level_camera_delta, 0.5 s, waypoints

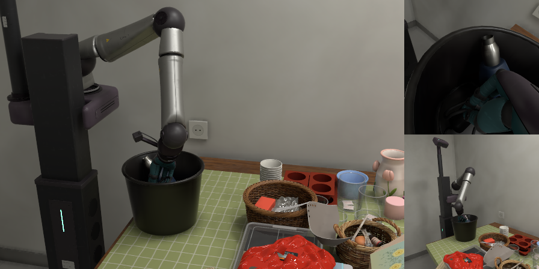R -175 725 1411, -31 94 -18, -7 16 98, 0, tips 15 43 124, 21 49 125, 6 46 125, -13 47 122, -27 49 109. Camera 865, -1 36 93, 100 2 0

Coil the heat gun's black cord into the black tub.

R537513495490452495501t506539477i497477488m499490494r500500500l500500500
